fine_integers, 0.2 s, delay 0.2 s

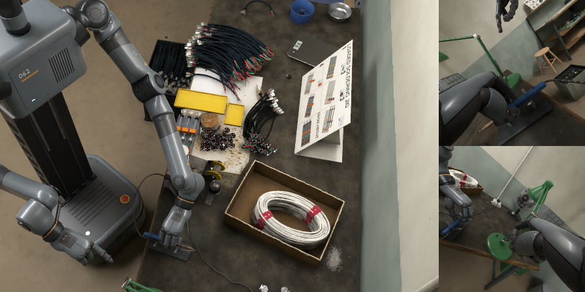R 527 -258 955, 25 6 -97, 95 20 26, 0, tips 35 77 94, 30 110 121, 6 40 64, -13 37 60. L 618 -34 805, 10 -34 -94, -29 89 -35, 12, tips 17 -32 123, 25 -61 124, 6 -61 124, -14 -59 121. Base. Camera 1079 -409 2322, -32 44 -84, 76 64 4
52697,-25843,95532,18693,23011,3087,0,3546,7728,9435,2954,11024,12068,560,4030,6423,-1300,3738,5964,61800,-3394,80534,-4761,30055,-5509,1204,1737,-3213,12300,2473,-6053,12444,560,-6080,12397,-1365,-5893,12066,0,0,0

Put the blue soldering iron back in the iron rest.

52699,-25822,95541,18688,23008,3084,0,3518,7748,9484,2976,11018,12071,560,4071,6470,-1278,3713,5958,61793,-3375,80112,-4745,30068,-5500,12,2070,-6718,10700,2274,-3864,11451,560,-4707,11702,-1377,-5442,11904,-5,1,3
